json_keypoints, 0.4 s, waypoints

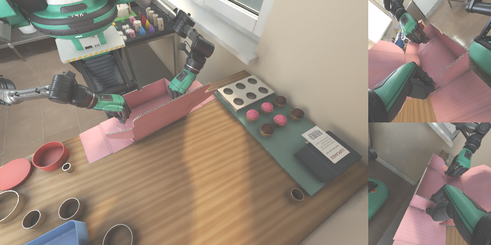R 413 -15 892, 1 0 -100, 3 100 0, 0, tips 11 42 123, 21 52 126, 1 55 125, -12 42 119, -28 49 110. L 462 222 898, 11 2 -99, -6 100 1, 0, tips 15 -39 124, 20 -51 126, 3 -51 123, -12 -50 121, -27 -49 109. Base. Camera 883 3 1397, -51 29 -81, 50 87 0
{"right": {"points": [411.8, -14.6, 1012.2, 412.4, -24.8, 892.2, 413.0, -4.8, 892.2], "thumb": [11.5, 41.6, 123.2], "index": [21.1, 51.6, 126.0], "middle": [1.0, 54.9, 125.0], "ring": [-11.8, 42.0, 119.2], "little": [-28.0, 49.1, 109.5]}, "left": {"points": [448.6, 220.1, 1017.3, 461.5, 232.2, 898.2, 462.7, 212.3, 898.0], "thumb": [14.9, -39.1, 123.9], "index": [20.4, -50.8, 125.7], "middle": [3.4, -50.8, 123.1], "ring": [-12.3, -50.4, 120.9], "little": [-27.1, -49.3, 109.0]}, "base": [0.0, 0.0, 0.000]}

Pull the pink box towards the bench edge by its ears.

{"right": {"points": [403.0, -12.4, 1006.9, 402.8, -23.1, 887.0, 403.6, -3.1, 886.9], "thumb": [22.6, 76.6, 104.2], "index": [18.1, 26.7, 114.0], "middle": [4.5, 41.5, 117.6], "ring": [-11.7, 41.8, 119.1], "little": [-27.9, 49.1, 109.5]}, "left": {"points": [449.4, 223.2, 1012.3, 460.3, 235.0, 892.9, 461.6, 215.1, 892.8], "thumb": [21.6, -76.8, 102.9], "index": [19.0, -28.2, 114.6], "middle": [4.4, -43.7, 120.0], "ring": [-11.7, -46.1, 118.8], "little": [-26.9, -47.4, 108.9]}, "base": [-0.1, -0.1, 0.000]}
